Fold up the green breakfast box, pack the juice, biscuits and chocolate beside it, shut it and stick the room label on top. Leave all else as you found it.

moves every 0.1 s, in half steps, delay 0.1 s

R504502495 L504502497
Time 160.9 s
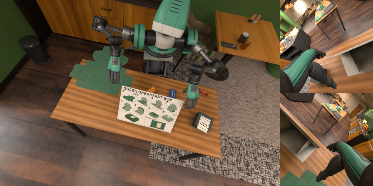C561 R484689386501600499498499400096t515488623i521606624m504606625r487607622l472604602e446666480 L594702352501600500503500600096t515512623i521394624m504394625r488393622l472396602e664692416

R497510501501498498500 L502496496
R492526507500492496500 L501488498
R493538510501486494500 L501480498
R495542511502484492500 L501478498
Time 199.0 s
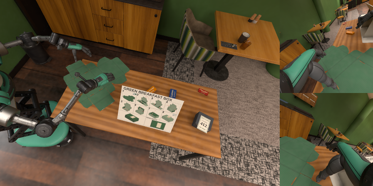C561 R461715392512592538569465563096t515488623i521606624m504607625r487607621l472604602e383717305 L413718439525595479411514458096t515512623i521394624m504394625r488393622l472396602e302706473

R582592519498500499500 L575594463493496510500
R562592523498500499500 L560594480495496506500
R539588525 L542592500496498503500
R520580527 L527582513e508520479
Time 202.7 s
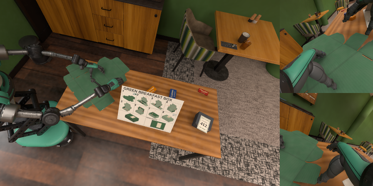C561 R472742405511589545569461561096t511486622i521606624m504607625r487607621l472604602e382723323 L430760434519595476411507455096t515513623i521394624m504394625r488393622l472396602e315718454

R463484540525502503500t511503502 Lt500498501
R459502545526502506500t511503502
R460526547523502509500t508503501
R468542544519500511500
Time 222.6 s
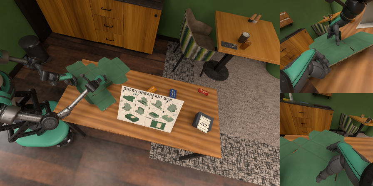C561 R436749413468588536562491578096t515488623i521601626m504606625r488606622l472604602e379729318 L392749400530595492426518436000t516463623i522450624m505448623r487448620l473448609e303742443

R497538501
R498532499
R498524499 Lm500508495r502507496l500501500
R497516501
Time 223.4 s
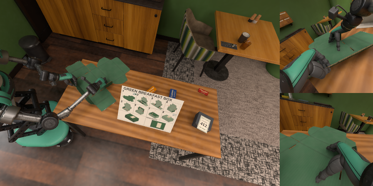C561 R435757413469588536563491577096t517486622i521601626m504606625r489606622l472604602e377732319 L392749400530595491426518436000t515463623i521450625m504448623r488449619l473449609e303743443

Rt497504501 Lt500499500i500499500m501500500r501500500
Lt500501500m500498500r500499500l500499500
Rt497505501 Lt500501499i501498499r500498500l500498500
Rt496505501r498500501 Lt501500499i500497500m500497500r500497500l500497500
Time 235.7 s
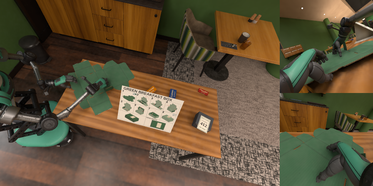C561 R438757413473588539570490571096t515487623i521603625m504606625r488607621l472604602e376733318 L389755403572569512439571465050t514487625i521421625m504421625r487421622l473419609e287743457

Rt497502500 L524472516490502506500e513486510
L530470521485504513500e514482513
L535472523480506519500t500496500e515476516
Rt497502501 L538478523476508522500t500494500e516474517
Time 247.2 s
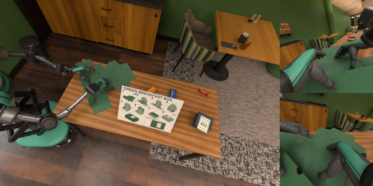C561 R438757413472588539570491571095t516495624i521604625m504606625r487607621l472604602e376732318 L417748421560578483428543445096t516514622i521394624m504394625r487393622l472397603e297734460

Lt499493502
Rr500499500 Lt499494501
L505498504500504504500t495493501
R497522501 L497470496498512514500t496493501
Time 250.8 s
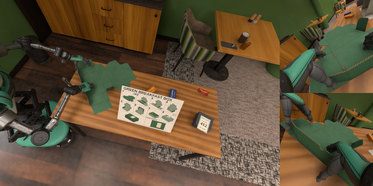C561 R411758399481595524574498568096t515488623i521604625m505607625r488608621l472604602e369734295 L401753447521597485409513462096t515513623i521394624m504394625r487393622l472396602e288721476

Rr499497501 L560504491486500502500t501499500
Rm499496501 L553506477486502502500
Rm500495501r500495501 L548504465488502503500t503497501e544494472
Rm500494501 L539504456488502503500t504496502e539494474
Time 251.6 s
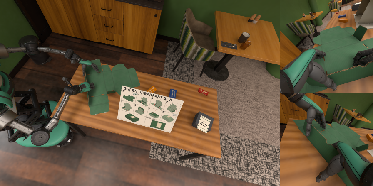C561 R411758399482595524574497567096t515488623i521604625m504609625r487609621l472604602e369734295 L417754432515592465407502464096t516513623i521394624m504394625r487393622l472396602e305720465

Rm500492501 L476504449t502497501
Rm500492501r500494501 L478502463499500502500
L490500484499500502500t499501500
Rr500494501 Lt498503499
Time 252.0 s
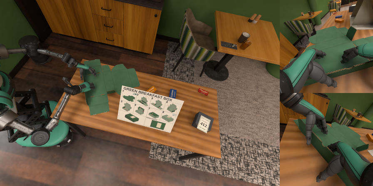C561 R411758399481595524574498568096t515488623i521604625m505605625r488607621l472604602e369734295 L413754423515591462407500463096t518509624i521394624m504394625r487393622l472396602e304723464

Rm499495501 Lt498502499
Rr500495502 L509498518t498502499
L522494546503500499500t499501500
Rm499496501 L522484566508498497500
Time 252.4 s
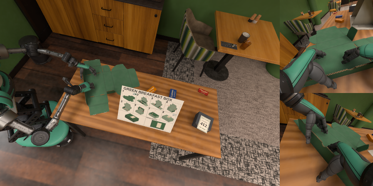C561 R411758399481595524574498568096t515488623i521604625m504605625r488606621l472604602e369734295 L414754425515591462407500464096t516513623i521394624m504394625r487393622l472396602e304723464

L505470573514496498500
Rm499497501 L484456570517496497500e481470535
L472444564517498497500t499498501
R497486501m499498501 L481452558516496494500
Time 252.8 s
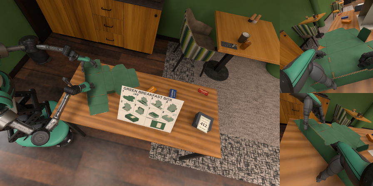C561 R411758399481595524574497568096t515488623i521604625m504605625r487606622l472604602e369734295 L414747441518594472408506462096t515513623i521394624m504394625r487393622l472396602e302718468

R499446502r500496501 L506468552517494488500
R508410506m500501500r500501500 L525480550516494485500t500499500
R514400509m500503499r500504499 L530482550516494485500
R533418520503500499500 L530488550516494485500
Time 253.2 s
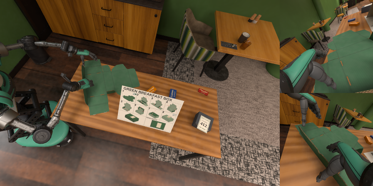C561 R412745399479595523573500568096t515488623i521604625m504603626r488604623l472604602e373731297 L416740453527595485411519459096t515512623i521394624m504394625r487393622l472396602e299715472

R563446535504502497500m500502499 L532496553516494485500
R583480544504504497500r500501499 L537508553514494489500
R591510546503504495500t501500500 L539522549511496492500
R587536541503502495500 L537534544
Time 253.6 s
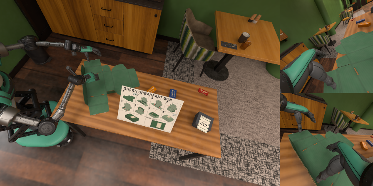C561 R426735407481595525574497567096t515488623i521604625m504606625r488606622l472604602e379727309 L424740465536593496414531459096t515512623i521394624m504394625r487393622l472396602e301715471

R577554539 L534542541502500496500
R566562534 L528542535
R557564529 L525542527e522496482
R543560521 L518538518
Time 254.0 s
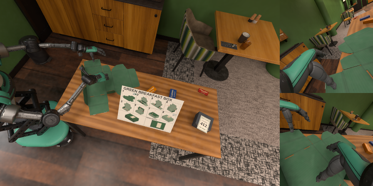C561 R442746415482595526575496566096t515488623i521604625m504606625r487607621l472604602e381725322 L431749474538593498415533459096t515512623i521394624m504394625r487393622l472396602e306715467

R528554511 L511532510
R513546504 L505530503
R504540502 L502526501
R500528500 L501518498
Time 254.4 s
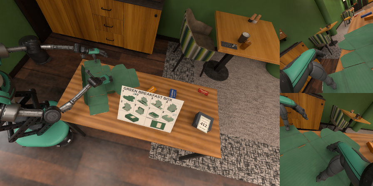C561 R447757418483595526575495566096t515488623i521604625m504606625r487607621l472604602e380726328 L434756476538593498415534459096t515512623i521394624m504394625r487393622l472396602e309716464

hold
Lt501501500
Rm500500501r500500501
Rt499500500 L500512500
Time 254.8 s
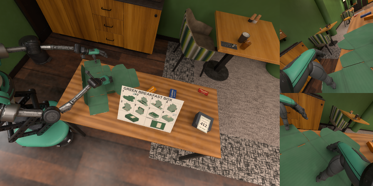C561 R447758418484595527575494566096t516487623i521604625m504606625r488607621l472604602e380726328 L434756475538593498415534459096t514511623i521394624m504394625r487393622l472396602e310716463

Lt502502499
hold
Rr499500500
R497514501498496504500 L493512501500496500500t503504499
R493514501498492504500 L482510500500492500500
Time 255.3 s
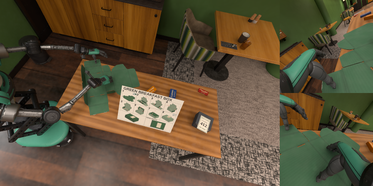C561 R447758418485595527575493566096t515487623i521604625m504606625r488607622l472604602e380727328 L434756475537593498415533459096t514510623i521394624m504394625r487393622l472396602e310716463

R486514502496490503500t499501500 L471510500501490498500t502507497
R482514505496488503500m501500501r500499500 L463512498501488498500
R478514505498486504500 L458512495500488500500
R476514504499486502500t501498500r500498500 L453510496500486500500
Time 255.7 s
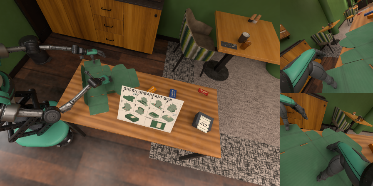C561 R445758419483595525571494570096t514489623i521604625m504608625r487608622l472604602e380726328 L428756475538593500418534454096t518512623i521394624m504394625r487393622l472396602e304719466

R476514504499486502500m501497500 L452508495500484500500t498503498
R476514504498486504500m500496500 L450508494502484501500t497503498
R474512503498484504500r501497501 L448506493503486499500t496503499
R474512503498484504500t501500500m500495501e500498496 L448504493501486498500t495503499e459510516
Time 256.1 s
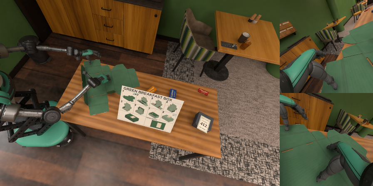C561 R442758419481595524564494576096t514487623i521604625m504609625r487608621l472604602e380727328 L420757474537593503423533446096t518513621i521394624m504394625r487393622l472396602e296724470

R476512504498484504500 L449506491500484500500
R477512502498484504500 L452508490501486503500
R477512502498486504500t500501500 L454508489501486503500t496503498
R477512502496486503500m499496500 L458508491502488501500
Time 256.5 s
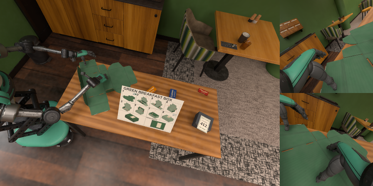C561 R436758420478595522554493584096t516487623i521604625m505607625r488607621l472604602e379727327 L408756471537592508430534437096t516514622i521394624m504394625r487393622l472396602e288726472

R479512501496488503500t500502500 L462506491502490501500
R481512502498488504500t499503501m499496501 L467506491500490500500t496502499
R487512500t499504501m499497501 L476506495500492500500
Rt499505501
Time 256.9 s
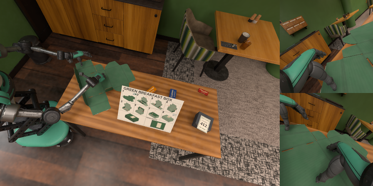C561 R432758421476595520547493588096t516486622i521604625m504606625r488607621l472604602e379727327 L400756469537592511436534431096t515514621i521394624m504394625r487393622l472396602e284728473

R496514500496498503500t500505501
Rt500506501m500497501
hold
R498514499t499505501m500498501
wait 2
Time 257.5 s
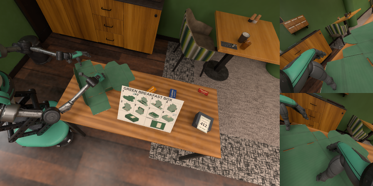C561 R432758421476595519545494589096t516490623i521604625m504606625r488607622l472604602e379727327 L398756469536592511437533430096t515513622i521394624m504394625r487393622l472396602e283728473

hold
hold
Rm501498501
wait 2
Rr499499501
R497514501m501499501
Rt498503501
Rr499500500
Lt498503499
Rt498503500m500499500
hold
Lt498502499
Rr499500500 Lt498502498
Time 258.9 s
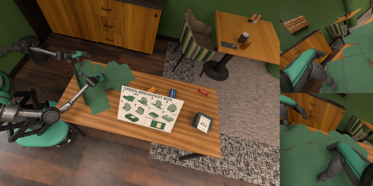C561 R432758421476595519546494589096t515490623i521604625m504606626r487606622l472604602e379727327 L398756469536593511437533430096t515514622i521394624m504394625r487393622l472396602e283728473

Rm500499500
hold
Rm499500500r499500499 Lt498503499
hold
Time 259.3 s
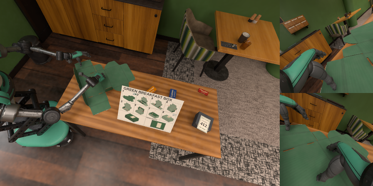C561 R432758421476595519546494589096t515490623i521604625m504606625r487606621l472604602e379727327 L398756469536592511437533430096t515514621i521394624m504394625r487393622l472396602e283728473

hold
hold
Rr501500501 Lt498502499
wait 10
Rm500501501
hold
hold
hold
hold
hold
hold
Rt499502501
Rm499501500
hold
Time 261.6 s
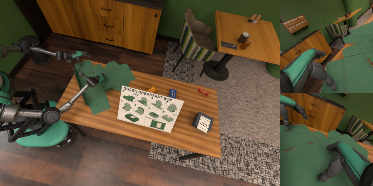C561 R432758421476595519546494589096t515490623i521604625m504606626r488607622l472604602e379727327 L398756469536593511437533430096t515514622i521394624m504394625r487393622l472396602e283728473

hold
Rt499503500
Rt499502500
hold
Rt500503501 Lt499502499
hold
Rm500502500
hold
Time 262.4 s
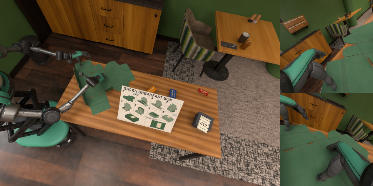C561 R432758421476595519545494589096t515490623i521604625m504606625r488607622l472604602e379727327 L398756469536593511436533430096t515514621i521394624m504394625r487393622l472396602e283728473

R498510499 L498500499
R500488500499502502500t499502500 L492472498502502501500
R505468498499506502500r499500500 L485442495501506498500e488476521
R519462493499516502500t500498500 L472438484500516491500t500499501
R528476487500524500500t500496500m500499500 L459454474500526487500t501497502
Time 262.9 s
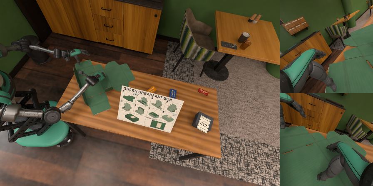C561 R432755421475595519547495588096t515492623i521604625m504608625r488607622l472604602e380726327 L397750469536592511435534432096t514516621i521394624m504394625r487393622l472396602e282726475

R533490487500528500500 L455472470500532487500
R535498488500530500500t500498500r501500500 L457482464498532486500
R536506489498530499500 L459490452498532486500
R534512490499528497500 L466496437499528488500
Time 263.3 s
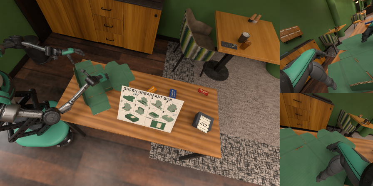C561 R439752418479595524564495577096t515488623i521604625m504607625r487607622l472604602e381725325 L388743462547588502426541446096t515513623i521394624m504394625r487393622l472396602e268722480

R522520491501520498500 L483508428499516493500e489510495
R512528494500512500500 L500522425499506497500e518526484
R506534496 L514536434498502499500e531538477
R502530501500502500500 L518542453
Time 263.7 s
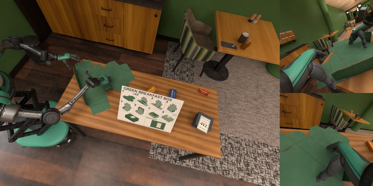C561 R445757417483595526575495566096t515488623i521604625m504607625r488607622l472604602e380726325 L385745445552585494422545457096t515513623i521394624m504394625r487393622l472396602e264724480

R500516500 L511528477
R498514499r499500500
L502502501
hold
Rt501500500
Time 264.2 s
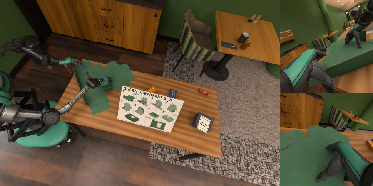C561 R445758417485595527576494565096t515488623i521604625m504606625r488607622l472604602e379728325 L386750440552585494422545456096t515513623i521394624m504394625r487393622l472396602e268730476

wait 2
Rm499500500
Rt501501500r498499500
hold
Rm499501500
hold
Rm499501501
hold
Rt501502501
Rt501503500
Rt501504500
Rr500499501
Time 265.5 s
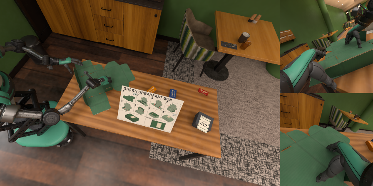C561 R445758417485595527576493565096t515487623i521604625m504606625r486607621l472604602e379728325 L386750440552585494422545456096t515513623i521394624m504394625r487393622l472396602e268730476

Rt501505502
Rr501499501
Rr501499500
hold
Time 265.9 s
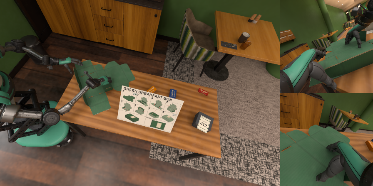C561 R445758417485595527576494565096t516489623i521604625m504607626r487607622l472604602e379728325 L386750440552585494422545456096t515513623i521394624m504394625r487393622l472396602e268730476

Rt499503500m499500499
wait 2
Rm499500500
Rt498503500
Rm499499501
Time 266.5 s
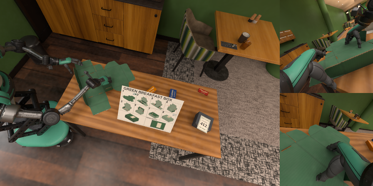C561 R445758417484595527576494565096t516490622i521604625m504607625r488607621l472604602e379727325 L386750440552585494422545456096t515513623i521394624m504394625r487393622l472396602e268730476

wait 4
Rm500499501
Rt498502501
Rm500498501
hold
Rt497503500m500499500
hold
Rr500501500
hold
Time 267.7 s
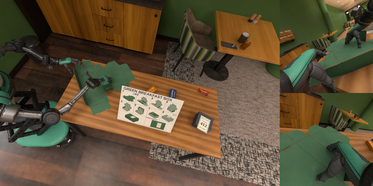C561 R445758417484595527576494565096t516490622i521604625m504607625r488607622l472604602e379727325 L386750440552585494422545456096t515513623i521394624m504394625r487393622l472396602e268730476

hold
L514502513
Rm500498501r500499500 L524502525
L531502528497502501500
L534502525496502505500
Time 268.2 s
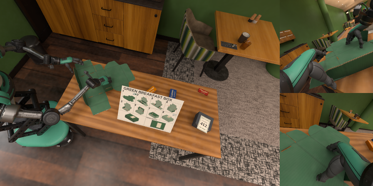C561 R445758417484595527576494565096t516490622i521604625m504607625r488607622l472604602e379727325 L389750443552585494422545456096t515513623i521394624m504394625r487393622l472396602e269729476

Rm501498501 L538504523492502507500
L541506517489504510500
Rt497503501 L543508512488504512500t500499500
Rm501497501 L546508506488506512500e543482498
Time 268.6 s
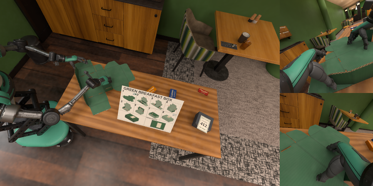C561 R445758417484595527576494565096t516490622i521604625m504607625r488607621l472604602e379727325 L396751447548587488419538456096t515513623i521394624m504394625r487393622l472396602e275728476

L546510502487506514500t500498501
Rt496503500 L541508497487506514500
L526506497
L510502498498502504500t501498501
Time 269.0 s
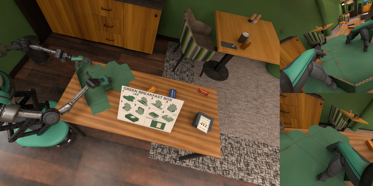C561 R445758417484595527576494565096t516490623i521604625m504606625r488607621l472604602e379727325 L404753447539590479414527457096t515513623i521394624m504394625r487393622l472396602e284724475

Rm500498500 Lt501497501
Rm499498500 L502500501
hold
hold
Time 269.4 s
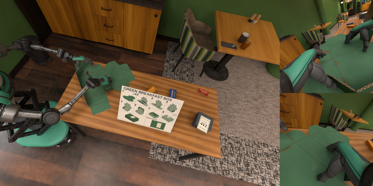C561 R445758417484595527576494565096t515490622i521604625m505606625r488607621l472604602e379727325 L406753447536590476413524457096t515513623i521394624m504394625r487393622l472396602e286724475

hold
Rr500500501 Lt501497501
Lt502497501
hold
Rm499498501
Rr499499500
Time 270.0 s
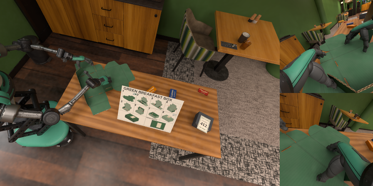C561 R445758417484595527576494565096t515490622i521604625m504606625r488608622l472604602e379727325 L406753447536590476413524457096t515512623i521394624m504394625r487393622l472396602e286724475

hold
Lt501499500
hold
Rt498503501r500499500 Lt500499500
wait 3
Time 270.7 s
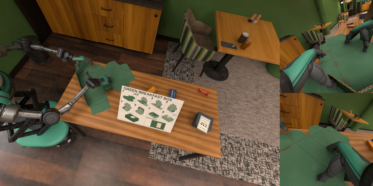C561 R445758417484595527576494565096t515490623i521604625m504606625r487607622l472604602e379727325 L406753447536590476413524457096t515512623i521394624m504394625r487393622l472396602e286724475

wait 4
Rm500499500 Lt500498501
Rt498502500 Lt500497501
hold
Lt501497500
Rr500499500 Lt501497500
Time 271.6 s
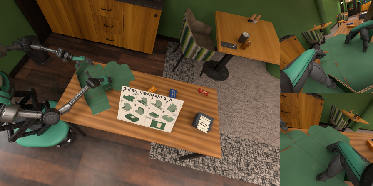C561 R445758417484595527576494565096t515490623i521604625m504606625r488607621l472604602e379727325 L406753447536590476413524457096t515511623i521394624m504394625r487393622l472396602e286724475

hold
Lt501497501
Rm499499501 Lt501498500
hold
